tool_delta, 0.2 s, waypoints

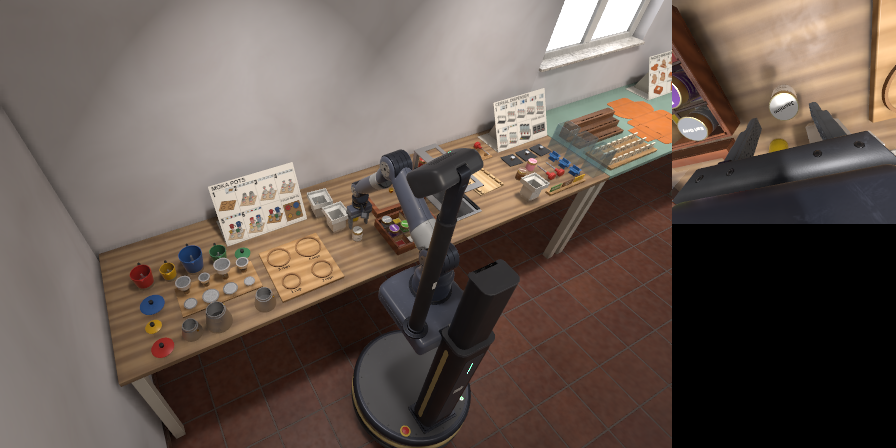R 126 1407 1372, 0 100 1, -89 0 -46, 72. Base. Camera 1510, 1 72 70, 100 -1 0

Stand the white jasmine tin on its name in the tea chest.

R500500536500500501500 B500499500
